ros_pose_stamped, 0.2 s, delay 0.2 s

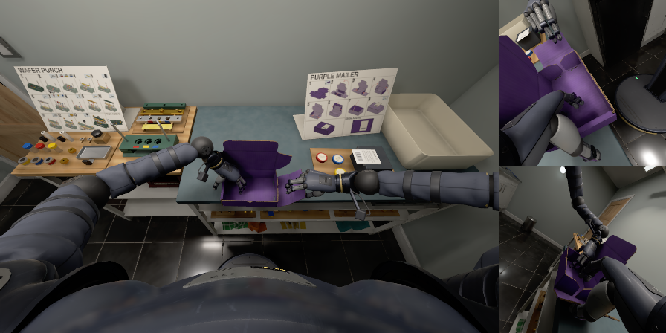R 376 -171 973, 9 46 -88, 17 87 47, 52, tips 15 13 125, 24 79 126, 6 79 125, -10 40 66, -22 39 60. L 422 89 908, -17 19 -97, 2 98 19, 90, tips 15 6 124, 24 -99 125, 6 -99 125, -10 -40 66, -21 -39 59. Base. Head 0 57. Camera 116 0 1548, 55 0 -84, 0 -100 0
right_pose: {position: {x: 0.3756, y: -0.1706, z: 0.9729}, orientation: {x: 0.096, y: 0.966, z: 0.239, w: 0.024}}
right_gripper: {position: 0.0518}
right_thumb: {thumb_x: 0.0148, thumb_y: 0.0126, thumb_z: 0.1249}
right_index: {index_x: 0.0236, index_y: 0.0795, index_z: 0.1257}
right_middle: {middle_x: 0.0060, middle_y: 0.0794, middle_z: 0.1255}
right_ring: {ring_x: -0.0101, ring_y: 0.0403, ring_z: 0.0663}
right_little: {little_x: -0.0216, little_y: 0.0391, little_z: 0.0600}
left_pose: {position: {x: 0.4224, y: 0.0885, z: 0.9084}, orientation: {x: -0.004, y: -0.992, z: -0.094, w: 0.088}}
left_gripper: {position: 0.0903}
left_thumb: {thumb_x: 0.0152, thumb_y: 0.0060, thumb_z: 0.1243}
left_index: {index_x: 0.0236, index_y: -0.0993, index_z: 0.1251}
left_middle: {middle_x: 0.0064, middle_y: -0.0993, middle_z: 0.1247}
left_ring: {ring_x: -0.0098, ring_y: -0.0399, ring_z: 0.0662}
left_little: {little_x: -0.0210, little_y: -0.0388, little_z: 0.0594}
base: {forward: 0.0000, left: 0.0000, turn_left: 0.000}
head: {pan: -0.001, tilt: 0.996}

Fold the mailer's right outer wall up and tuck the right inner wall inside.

right_pose: {position: {x: 0.3800, y: -0.1110, z: 1.0056}, orientation: {x: 0.098, y: 0.979, z: 0.178, w: 0.016}}
right_gripper: {position: 0.0489}
right_thumb: {thumb_x: 0.0158, thumb_y: 0.0157, thumb_z: 0.1248}
right_ring: {ring_x: -0.0102, ring_y: 0.0403, ring_z: 0.0663}
right_little: {little_x: -0.0210, little_y: 0.0393, little_z: 0.0594}
left_pose: {position: {x: 0.4211, y: 0.0908, z: 0.8969}, orientation: {x: -0.004, y: -0.989, z: -0.114, w: 0.097}}
left_gripper: {position: 0.0958}
left_thumb: {thumb_x: 0.0152, thumb_y: 0.0055, thumb_z: 0.1244}
left_index: {index_x: 0.0236, index_y: -0.0994, index_z: 0.1250}
left_middle: {middle_x: 0.0034, middle_y: -0.1136, middle_z: 0.1245}
left_ring: {ring_x: -0.0099, ring_y: -0.0398, ring_z: 0.0660}
left_little: {little_x: -0.0207, little_y: -0.0388, little_z: 0.0594}
base: {forward: 0.0001, left: 0.0000, turn_left: 0.000}
